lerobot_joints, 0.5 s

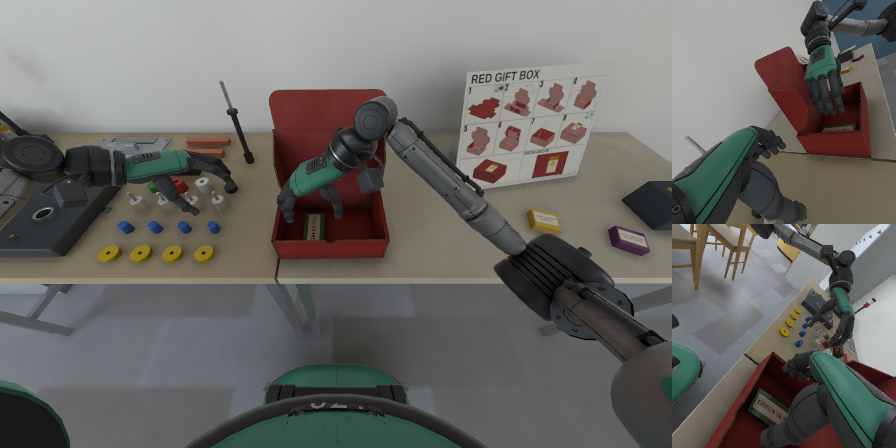R joints 56 20 -48 103 72 -86 -30, 433 46 919, 1 0 -100, -4 100 0, 84, tips 15 -3 124, 21 96 125, 4 96 125, -12 96 121, -27 97 106. L joints 9 62 4 109 104 -60 -38, 476 267 934, 12 -35 -93, -62 70 -34, 80, tips 15 1 125, 21 -94 125, 4 -94 125, -12 -94 122, -28 -96 107. Torso joints 233. Base. Head 0 45. Camera 139 0 1276, 60 0 -80, 0 -100 0
{"right_j1.pos": 56.1, "right_j2.pos": 19.7, "right_j3.pos": -47.6, "right_j4.pos": 102.9, "right_j5.pos": 71.6, "right_j6.pos": -85.9, "right_j7.pos": -30.1, "right_grip.pos": 88, "right_thumb_x.pos": 14.9, "right_thumb_y.pos": -3.0, "right_thumb_z.pos": 124.4, "right_index_x.pos": 21.1, "right_index_y.pos": 96.0, "right_index_z.pos": 125.1, "right_middle_x.pos": 4.1, "right_middle_y.pos": 96.2, "right_middle_z.pos": 125.4, "right_ring_x.pos": -12.4, "right_ring_y.pos": 96.5, "right_ring_z.pos": 121.5, "right_little_x.pos": -27.4, "right_little_y.pos": 97.2, "right_little_z.pos": 106.0, "left_j1.pos": 9.3, "left_j2.pos": 61.5, "left_j3.pos": 3.7, "left_j4.pos": 109.3, "left_j5.pos": 103.6, "left_j6.pos": -60.1, "left_j7.pos": -37.9, "left_grip.pos": 84, "left_thumb_x.pos": 14.9, "left_thumb_y.pos": 0.9, "left_thumb_z.pos": 124.6, "left_index_x.pos": 20.9, "left_index_y.pos": -94.4, "left_index_z.pos": 125.4, "left_middle_x.pos": 3.6, "left_middle_y.pos": -94.2, "left_middle_z.pos": 125.3, "left_ring_x.pos": -12.5, "left_ring_y.pos": -94.3, "left_ring_z.pos": 121.9, "left_little_x.pos": -27.7, "left_little_y.pos": -95.9, "left_little_z.pos": 106.7, "t1.pos": 233.0, "forward.pos": 0.0, "left.pos": 0.0, "turn_left.pos": 0.0, "pan.pos": 0.1, "tilt.pos": 45.0}

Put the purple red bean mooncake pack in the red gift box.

{"right_j1.pos": 48.0, "right_j2.pos": 34.3, "right_j3.pos": -39.3, "right_j4.pos": 118.0, "right_j5.pos": 72.0, "right_j6.pos": -85.2, "right_j7.pos": -20.6, "right_grip.pos": 88, "right_thumb_x.pos": 15.0, "right_thumb_y.pos": -3.2, "right_thumb_z.pos": 124.3, "right_index_x.pos": 21.1, "right_index_y.pos": 96.2, "right_index_z.pos": 125.1, "right_middle_x.pos": 4.1, "right_middle_y.pos": 96.1, "right_middle_z.pos": 125.4, "right_ring_x.pos": -12.3, "right_ring_y.pos": 96.6, "right_ring_z.pos": 121.5, "right_little_x.pos": -27.3, "right_little_y.pos": 97.3, "right_little_z.pos": 106.2, "left_j1.pos": 9.2, "left_j2.pos": 61.6, "left_j3.pos": 3.8, "left_j4.pos": 109.4, "left_j5.pos": 103.6, "left_j6.pos": -60.1, "left_j7.pos": -37.8, "left_grip.pos": 84, "left_thumb_x.pos": 15.0, "left_thumb_y.pos": 0.8, "left_thumb_z.pos": 124.6, "left_index_x.pos": 20.9, "left_index_y.pos": -94.6, "left_index_z.pos": 125.4, "left_middle_x.pos": 3.6, "left_middle_y.pos": -93.6, "left_middle_z.pos": 125.1, "left_ring_x.pos": -12.5, "left_ring_y.pos": -94.5, "left_ring_z.pos": 121.9, "left_little_x.pos": -27.9, "left_little_y.pos": -95.3, "left_little_z.pos": 106.5, "t1.pos": 232.9, "forward.pos": 0.0, "left.pos": 0.1, "turn_left.pos": 0.0, "pan.pos": 0.0, "tilt.pos": 45.0}
